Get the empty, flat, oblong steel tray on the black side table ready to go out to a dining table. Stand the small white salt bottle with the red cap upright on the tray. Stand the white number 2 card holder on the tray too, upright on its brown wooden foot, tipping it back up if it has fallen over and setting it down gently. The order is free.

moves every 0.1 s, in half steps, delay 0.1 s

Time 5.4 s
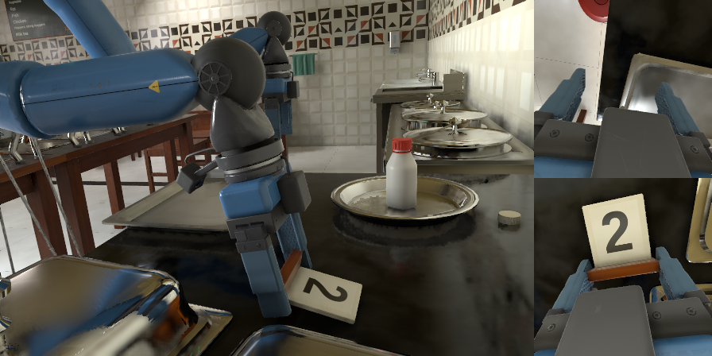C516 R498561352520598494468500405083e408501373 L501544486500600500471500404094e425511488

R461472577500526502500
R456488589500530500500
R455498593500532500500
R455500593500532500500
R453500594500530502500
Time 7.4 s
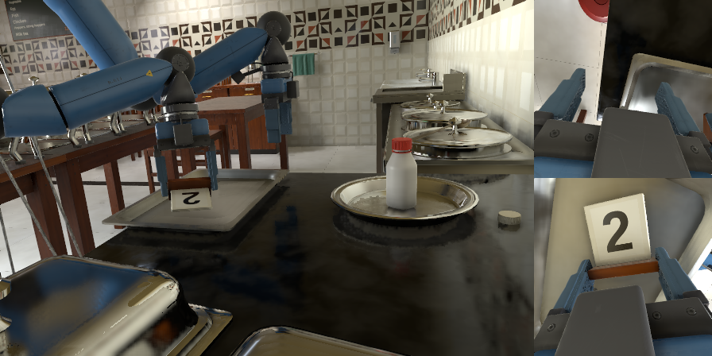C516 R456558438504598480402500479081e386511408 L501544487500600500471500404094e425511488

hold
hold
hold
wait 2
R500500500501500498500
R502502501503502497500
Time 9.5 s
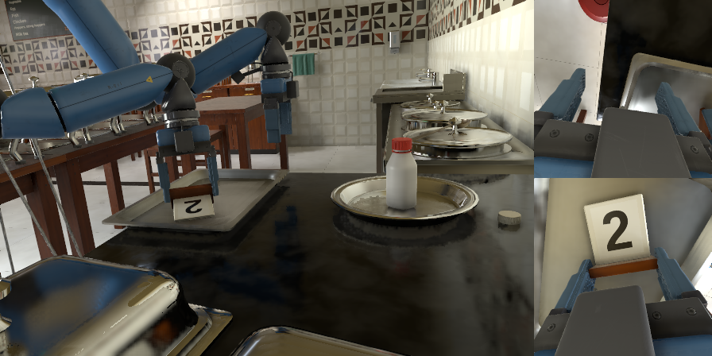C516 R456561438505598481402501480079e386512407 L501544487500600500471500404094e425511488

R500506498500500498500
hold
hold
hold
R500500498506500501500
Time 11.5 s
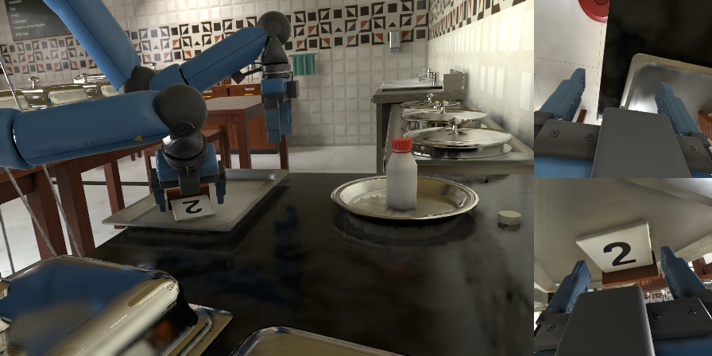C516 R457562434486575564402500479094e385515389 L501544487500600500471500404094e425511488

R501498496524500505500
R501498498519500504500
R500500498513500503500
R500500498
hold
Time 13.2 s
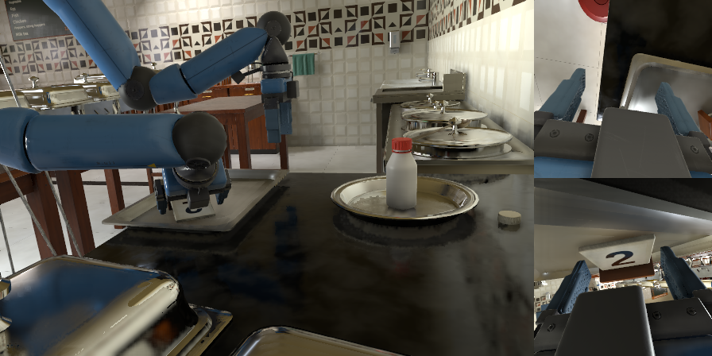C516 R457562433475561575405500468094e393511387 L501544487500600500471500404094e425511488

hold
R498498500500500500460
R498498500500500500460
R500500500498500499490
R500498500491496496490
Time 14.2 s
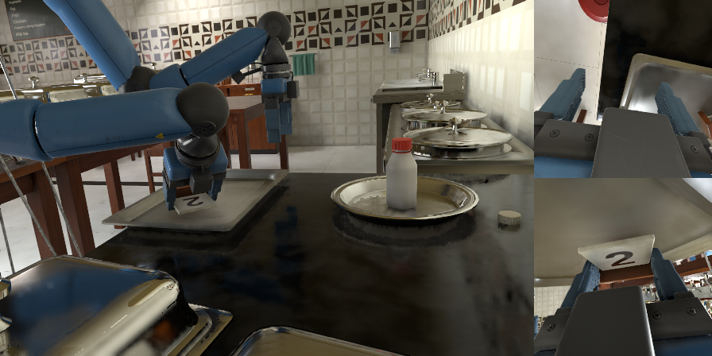C516 R457559433473578556410500456069e393511391 L501544487500600500471500404094e425511488

R500486500470482485500
R502486500471482482500
R502488500473484482500
R500490500473484482500
R500490498473482480500
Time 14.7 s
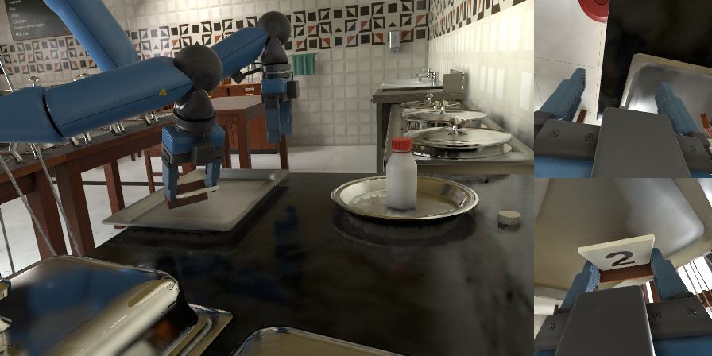C516 R457556433481594527419500442069e392511396 L501544487500600500471500404094e425511488

R500490498473482480500
R500490500474482479500
R500490500476482477500
R500492500476484477500
R500494498476484477500
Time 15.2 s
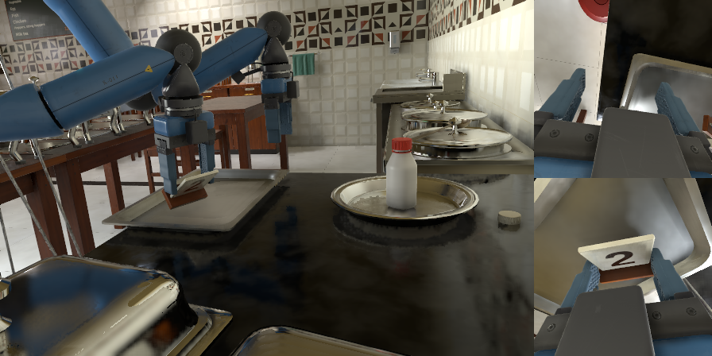C516 R457554432497600504429500430069e388513400 L501544487500600500471500404094e425511488

R500494498477482475500
R500494498479482474500
R500494498479482474500
R500496498481484474500
R500498498481484472500
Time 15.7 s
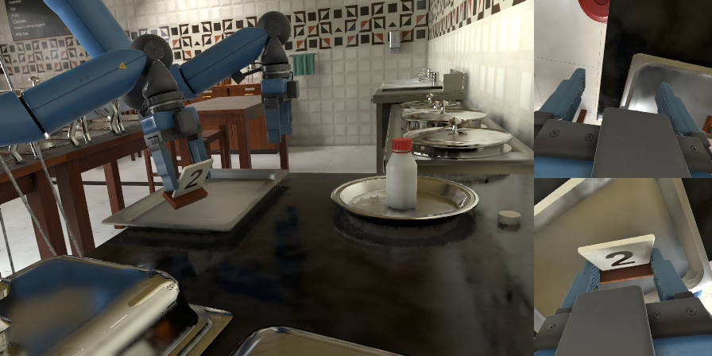C516 R457552432525595483443500418069e377516401 L501544487500600500471500404094e425511488

R500498498481482472500
R500498498483482471500
R501500498485482471500
R501502496487484470500
R500502498490486474500
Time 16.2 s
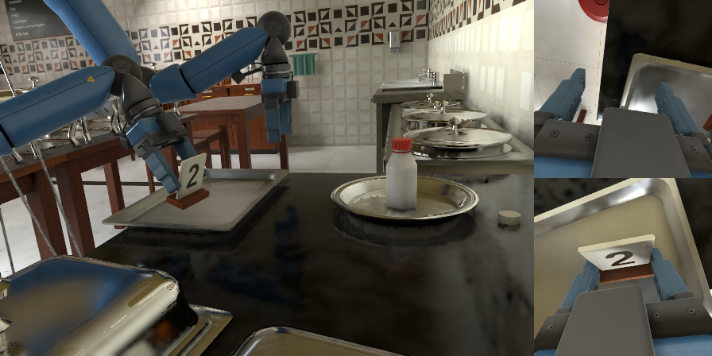C516 R457552431553581475457500410069e365520397 L501544487500600500471500404094e425511488

R500500498494492485500
hold
R500500500
hold
hold
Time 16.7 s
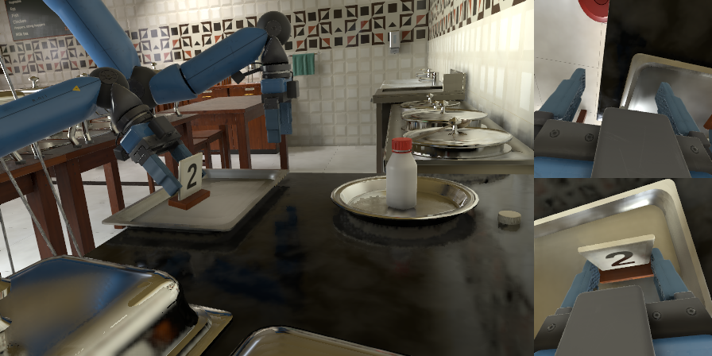C516 R457553431560576475461501408069e362520395 L501544487500600500471500404094e425511488

hold
R507500494497492495500
R518500488495486487500
R523502484494484483500
R523502484493482481500
R521500485496484482500
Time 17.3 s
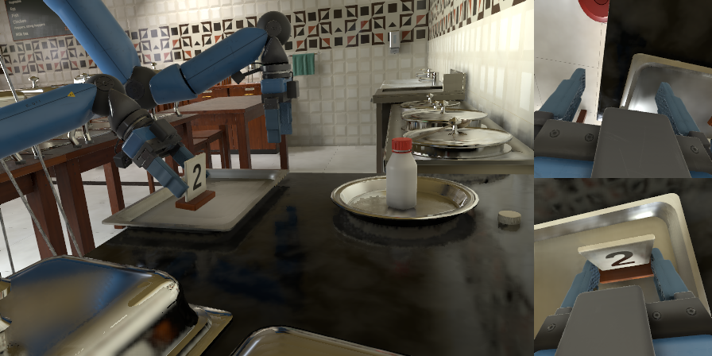C516 R461553429567570478469500405069e359521392 L501544487500600500471500404094e425511488

R516500488497486486500
R509500494
hold
hold
hold
R500510500
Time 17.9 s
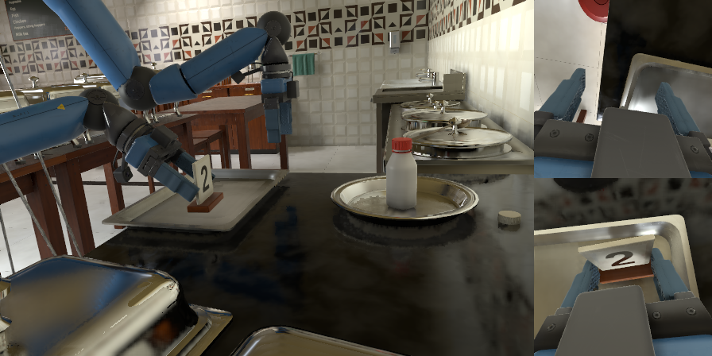C516 R464553426576563483478500402069e356521389 L501544487500600500471500404094e425511488

R500518500
R498518500
R498514500
R500508500
R500506500
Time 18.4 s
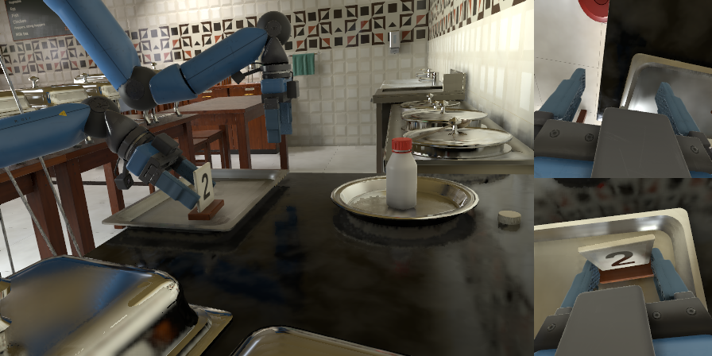C516 R464557426576563483478500402069e356521389 L501544487500600500471500404094e425511488

hold
hold
R500500500498500500525
hold
hold
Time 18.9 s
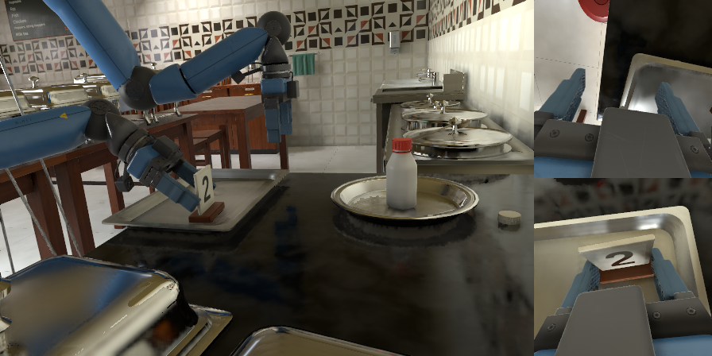C516 R464558426576563483478500402069e356521389 L501544487500600500471500404094e425511488

hold
hold
R500498500
R498496500
R494480501
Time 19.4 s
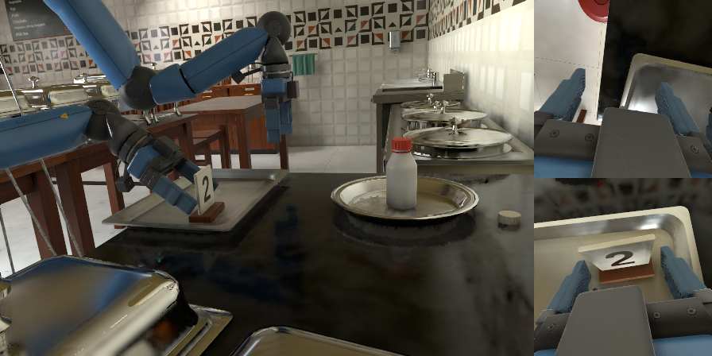C516 R464558426576563482478499402094e356521389 L501544487500600500471500404094e425511488

R490462502
R486442503
R482428504
R481426505
R482430502
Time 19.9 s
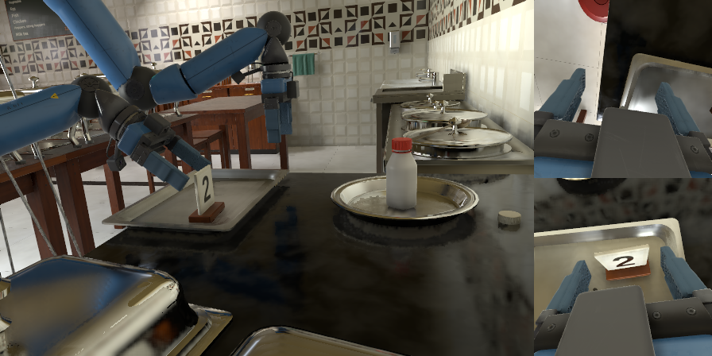C516 R461544427576563483478499402094e355521389 L501544487500600500471500404094e425511488

R486438503
R490452502
R494474501
R498492500
hold
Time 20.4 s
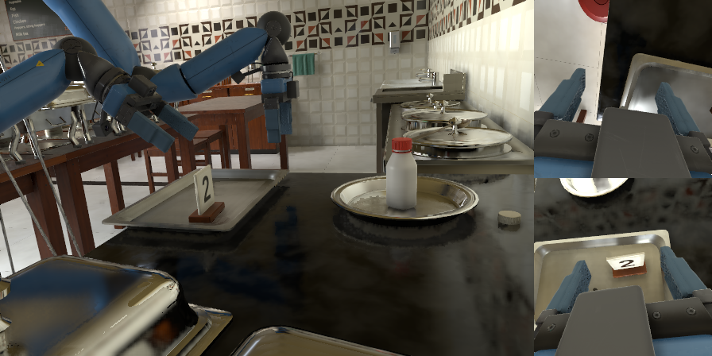C516 R458531428576563483478499402094e356521390 L501544487500600500471500404094e425511488

hold
R497488478 L517496475498502490500
R493478454 L533494449493502481500
R489480431503502503500 L544492428492502475500
R487486413501504506500 L552490416491504471500
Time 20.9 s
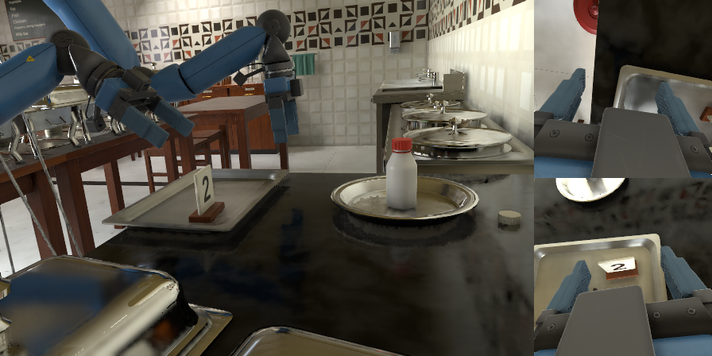C516 R457528421575563483478499402094e354521388 L506543479509600497470500405094e425511487

R487490404501504504500 L556488408490504467500
R487492402501504504500 L560488407490504465500
R487492402501506504500 L560488407488504466500
R487492404501506504500 L560486407488504466500
R487492411499504504500 L558486408488504466500
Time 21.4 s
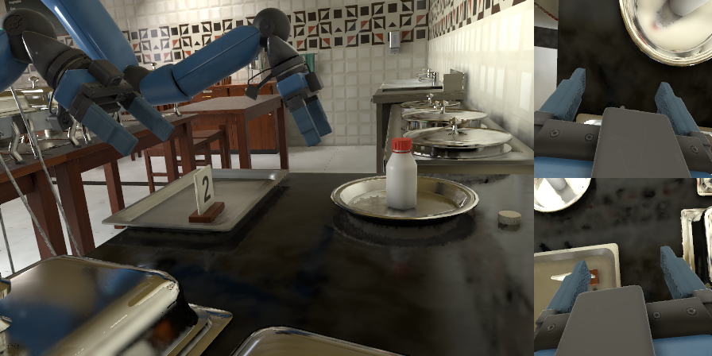C516 R453525391571568481474500404094e342521383 L524540451541590486466501406094e425510478

R487494421499504504500 L557486410488504468500
R490494434501504504500 L552486416489504470500
R492496450 L548488425489504472500
R496498474 L539490439491502478500
R498498492 L528490454492502483500
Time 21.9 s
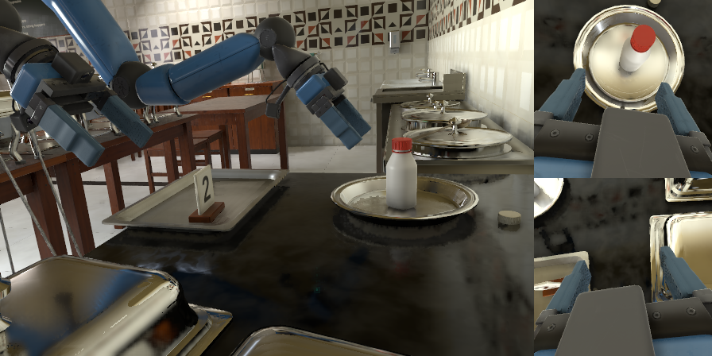C516 R450524376569570480472500404094e339521385 L537537429562574476463500407094e427508472

L517494475495502489500
L504498493
hold
hold
R500500500 L515514494
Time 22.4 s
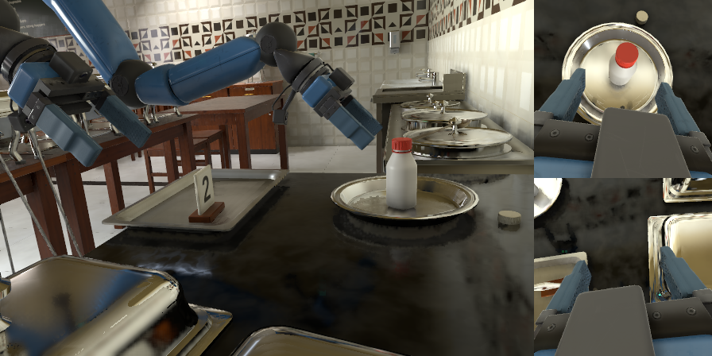C516 R450524376569569480472500404094e339521385 L539536426566571474462500407094e427507471

L530532489
L539544484
L545548481
L543544481
L536538485
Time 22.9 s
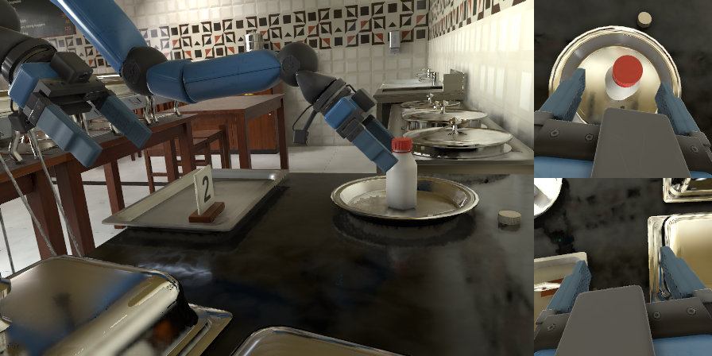C516 R450524376569570480472500404094e339521385 L550548421565571474462500407094e438499467

L528530489
L522524491
L513514495
hold
hold
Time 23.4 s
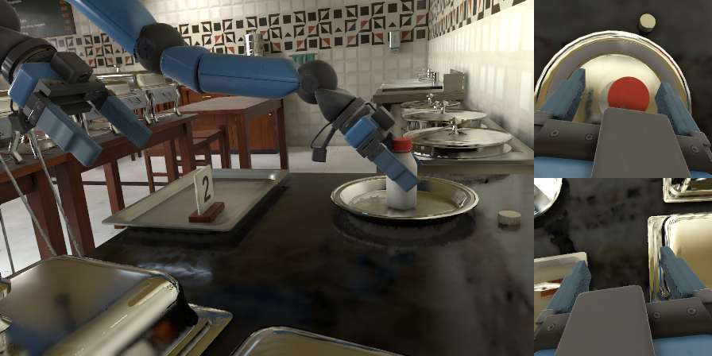C516 R450524376569570480472500404094e339521385 L555553419566571474462500407094e445492464

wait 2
L500500500500500500460
L500500500500500500460
L500498500500500500460
hold
L498500500500500500460
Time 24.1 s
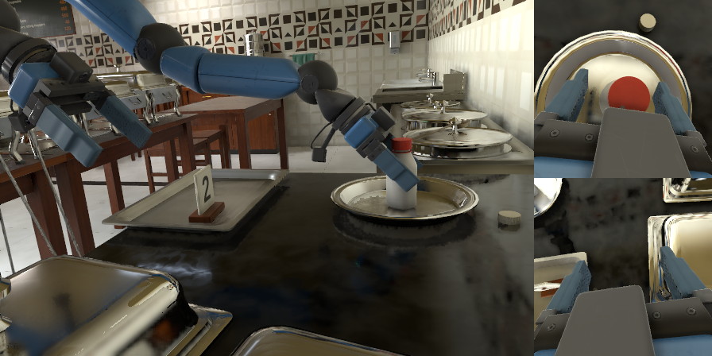C516 R450524376569570480472500404094e339521385 L555553419566571474462500407073e445492464

L498500500500500500460
L500500500500500500460
L500500500500500500490
L500496500500500500490
L493474504500500500490
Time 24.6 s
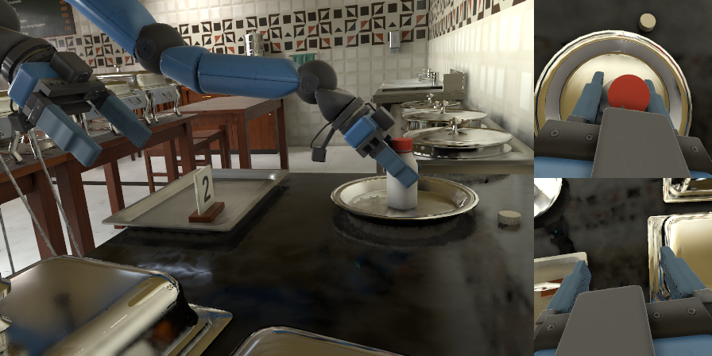C516 R450524376569569480472500404094e339521385 L555553419566571474462500407050e445492464

L483452508500502500500
L465442519500506500500
L445442528500508500500
L425460539500508498500
L412480546500510498500
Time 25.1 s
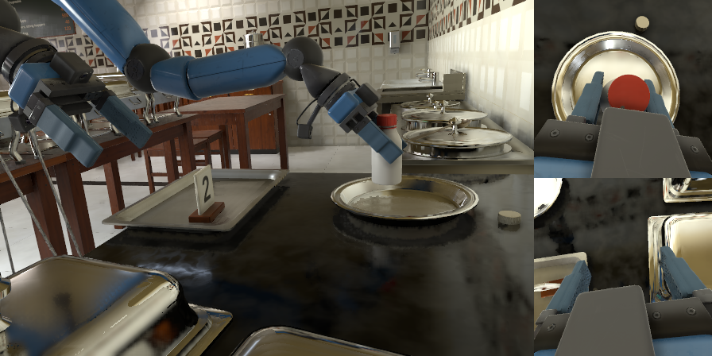C516 R450524376569570480472500404094e339521385 L545540424564571471458500409050e430506471

L407494549500510500500
L407498549500510500500
L407500551500510500500
L405502552500510500500
L405502550500510500500
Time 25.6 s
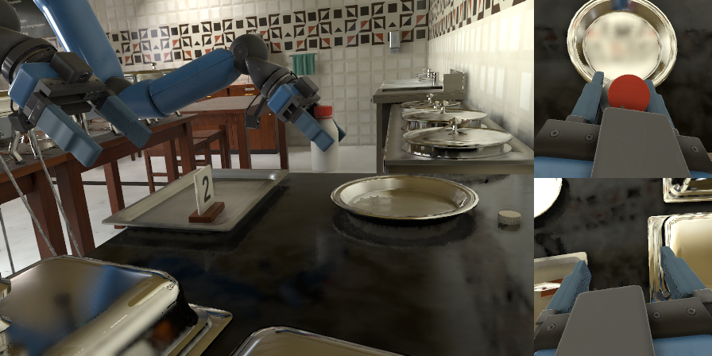C516 R450524376569570480472500404094e339521385 L519539438562571465450500413050e406518482

L405500550500510500500
L407500549500510500500
L407500549500510502500
L405500550500508502500
L407504549500508500500
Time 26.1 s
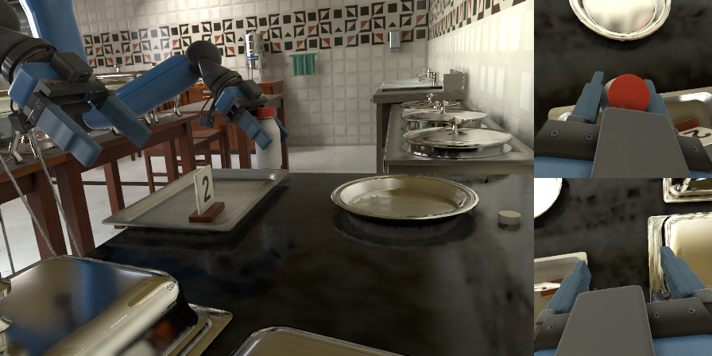C516 R450524376569569480472500404094e339521385 L493539452558571459442500418050e381521489

L416516545500510500500
L431528537500508500500
L451538526500506500500
L471542515500504500500
L487528507500502500500
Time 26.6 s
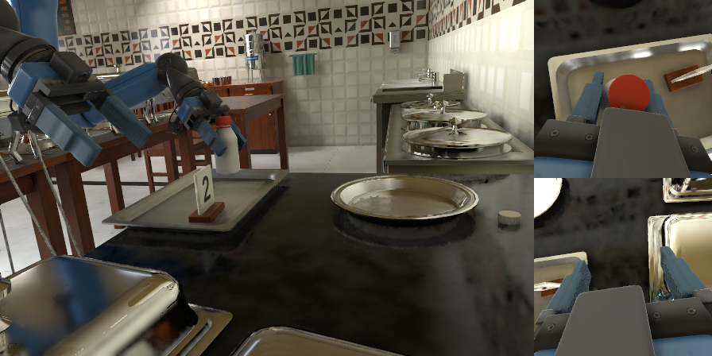C516 R450524376569569480472500404094e339521385 L474546462555571455437500423050e363519489

L495510503
hold
hold
L500510500
L500520500
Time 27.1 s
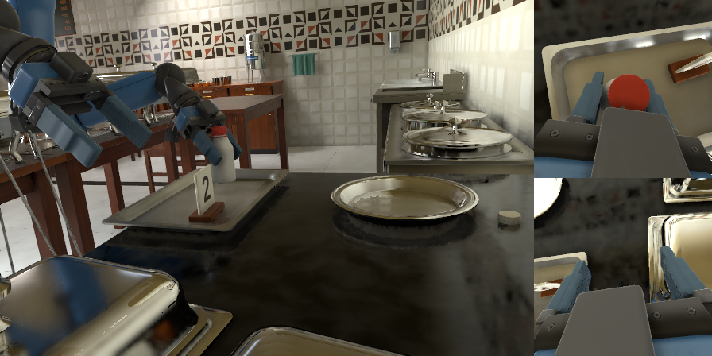C516 R450524376569569480472500404094e339521385 L473549463555571455436500423050e362519489

L500518498
L500512500
L500508500
L500506500
hold
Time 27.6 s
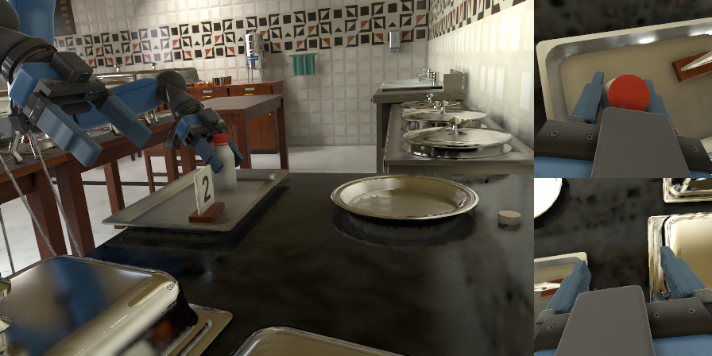C516 R450524376569569480472500404094e339521385 L473553463555571455436500423050e362519489

hold
L500502500500502500540
L500502500500502500540
L500502500500500500540
L500500500500498500535
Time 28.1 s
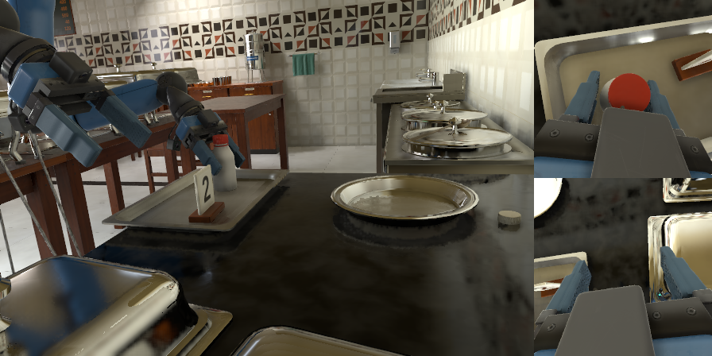C516 R450524376569569480472500404094e339521385 L473554463554571455436500423074e362519489

hold
hold
L500498500
hold
L497488503
L490472509
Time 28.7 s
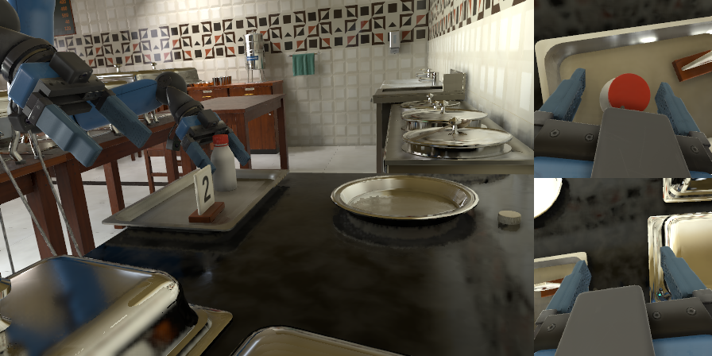C516 R450524376569569480472500404094e339521385 L473552463555571455436500423094e361519489

L481452515503502503500
L476432520506502509500
L476422520509500512500
L478422518512500514500
L481430515511500512500
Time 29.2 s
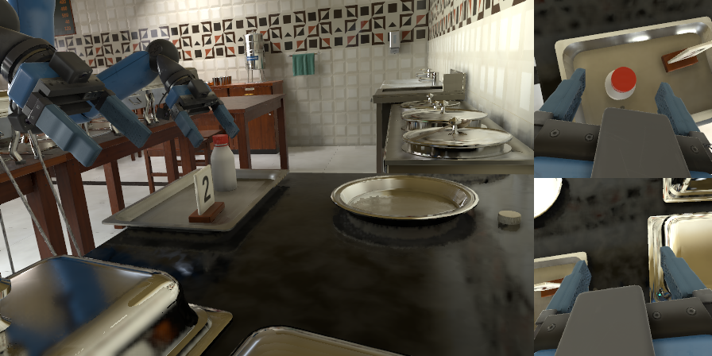C516 R450524376569569480472500404094e339521385 L467534468549577460436500423094e365520488

L486442512509500510500
L490462509506500509500
L495482505
hold
hold
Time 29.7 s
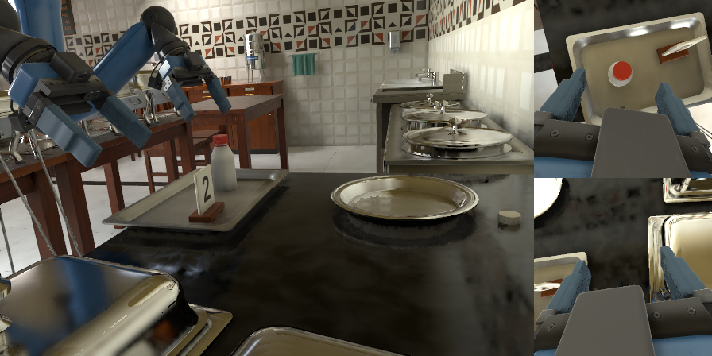C516 R450524376569569480472500404094e339521385 L465525470544582463436500423094e372521488

hold
hold
hold
hold
hold
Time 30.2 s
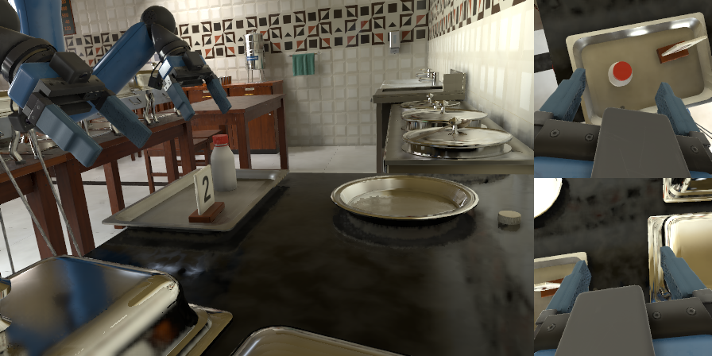C516 R450524376569569480472500404094e339521385 L465526470544582463436500423094e372521488

hold
hold
hold
hold
hold
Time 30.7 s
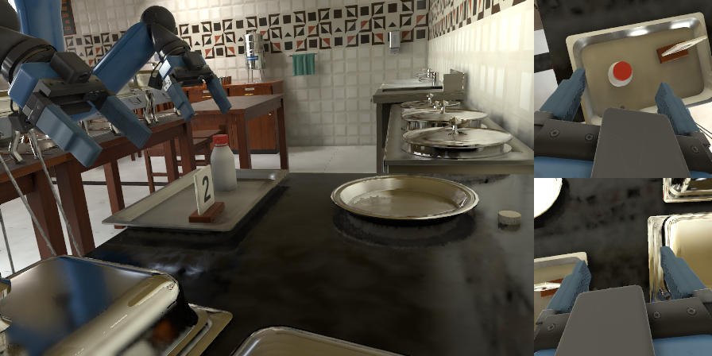C516 R450524376569569480472500404094e339521385 L465526470544582463436500423094e372521488

done
